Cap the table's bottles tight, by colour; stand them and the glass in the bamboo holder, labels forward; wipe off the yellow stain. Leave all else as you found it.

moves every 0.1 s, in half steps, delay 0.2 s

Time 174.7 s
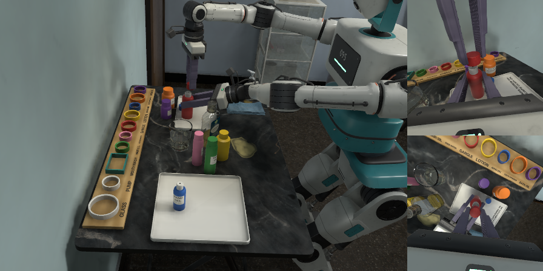C534 R498640542501600500471500596031e561583581 L492658542408534519521500598040e563603462

R500518500
R500518500
R499512501
hold
hold
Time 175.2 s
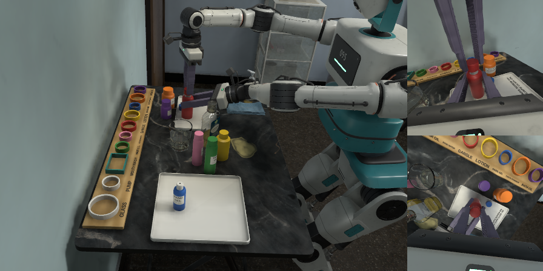C534 R496646541500600500471500596031e560585580 L492658542408534519521500598040e563603462

R500500500
hold
R500506500
R500512500500504500500
R500510500500524500500
R500508500500548500500
R500508500500576500500
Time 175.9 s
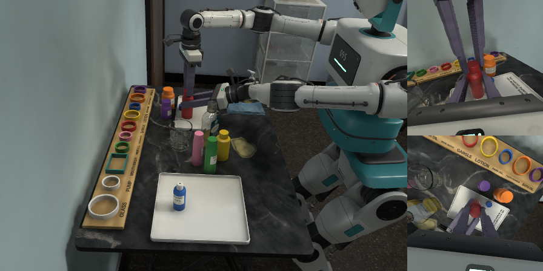C534 R496647541500600500472500596031e560586580 L492658542408534519521500598040e563603462

R500508500500598500500e500498500
R499508499500608500500
R499508499500610500500
R500508500500610500500
R500508500500610500500
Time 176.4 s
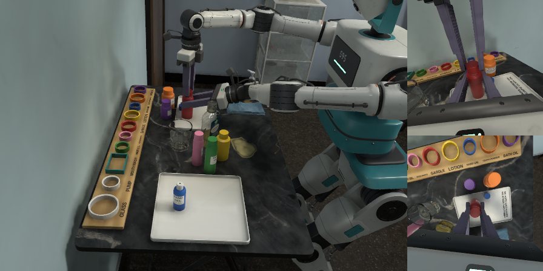C534 R496647541500600500535500594031e560586580 L492658542408534519521500598040e563604461

R499508499500610500500e500500500
R499508499500610500500e500498500
R499508499500610500500e500502500
R499508499500610500500e500506500
R499508499500610500500e500506500
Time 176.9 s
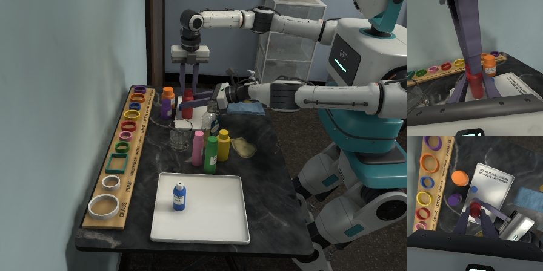C534 R496647541500600500599500517031e560586580 L492658542408534519521500598040e563603461

R499508499500608500500e500502497
R499508499500608500500e500504500
R499508499500610500500e500504500 Le501498501
R500508500500610500500e501502501
R500508500500610500500e500504500
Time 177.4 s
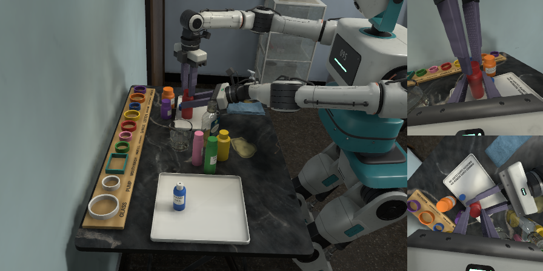C534 R496647541500600500557500418031e560587579 L491658542408534519521500598040e563603462

R499508501500610500500e499506501
R499508501500610500500e500504500
R499508501500610500500e500504500
R500508500500610500500e500504500
R500508500500610500500e501504501
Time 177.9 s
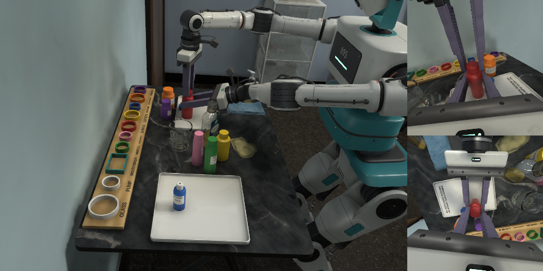C534 R496647541500600500457500410031e560587580 L491658542408534519521500598040e564602462

R500508500500610500500e500506500
R500508500500610500500e500506503
R500508500500608500500e501504501
R500508500500600500500e501504501
R500508500500588500500e501504501
